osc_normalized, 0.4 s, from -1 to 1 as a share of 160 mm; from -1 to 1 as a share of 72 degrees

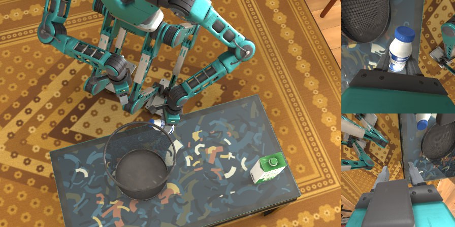R 340 124 659, 5 6 -100, 66 75 8, 55. L 327 308 507, 34 -10 -93, -80 -56 -23, 42. Camera 914 582 2181, -36 -15 -92, -46 89 3

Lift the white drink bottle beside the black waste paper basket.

[0.003, 0.007, -0.035, -0.013, 0.013, 0.000, -0.18, 0.023, -0.293, 0.039, -0.170, -0.126, 0.068, 0.32]
